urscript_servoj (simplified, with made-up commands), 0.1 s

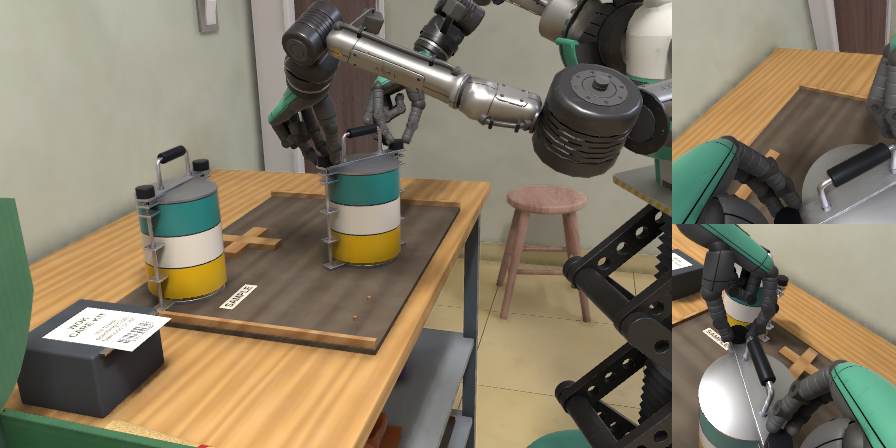R joints 131 42 -110 124 71 -62 103, 481 -27 1012, 3 33 -94, 99 -13 -1, 14, tips 15 34 124, 24 60 125, 6 66 125, -10 43 56, -22 41 51. L joints 88 24 -56 62 97 -83 -19, 601 51 1007, -28 -16 -95, -51 86 1, 14, tips 19 -31 124, 24 -60 125, 5 -62 125, -9 -40 58, -21 -40 52. Torso joints 214. Base. Camera 649 1037 1241, -6 -94 -33, -100 8 -5
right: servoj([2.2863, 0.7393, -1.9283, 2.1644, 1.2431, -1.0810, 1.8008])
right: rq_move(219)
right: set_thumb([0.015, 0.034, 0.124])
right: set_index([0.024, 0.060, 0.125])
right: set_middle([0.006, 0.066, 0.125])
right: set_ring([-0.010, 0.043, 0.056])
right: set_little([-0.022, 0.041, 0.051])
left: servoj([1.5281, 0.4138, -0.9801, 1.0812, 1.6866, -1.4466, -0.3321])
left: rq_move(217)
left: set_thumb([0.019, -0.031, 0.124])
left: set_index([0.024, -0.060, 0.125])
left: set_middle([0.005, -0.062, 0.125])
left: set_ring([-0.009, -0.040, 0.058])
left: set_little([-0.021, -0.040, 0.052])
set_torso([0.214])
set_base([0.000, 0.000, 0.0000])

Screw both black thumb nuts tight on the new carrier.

right: servoj([2.2843, 0.7350, -1.9297, 2.1642, 1.2376, -1.0858, 1.8136])
right: rq_move(254)
right: set_thumb([0.015, 0.035, 0.124])
right: set_index([0.024, 0.059, 0.125])
right: set_middle([0.006, 0.065, 0.125])
right: set_ring([-0.011, 0.043, 0.056])
right: set_little([-0.021, 0.041, 0.051])
left: servoj([1.5353, 0.4032, -0.9810, 1.0594, 1.6913, -1.4606, -0.3431])
left: rq_move(254)
left: set_thumb([0.019, -0.032, 0.124])
left: set_index([0.024, -0.059, 0.125])
left: set_middle([0.005, -0.061, 0.125])
left: set_ring([-0.009, -0.039, 0.059])
left: set_little([-0.021, -0.039, 0.053])
set_base([0.000, 0.000, 0.0001])
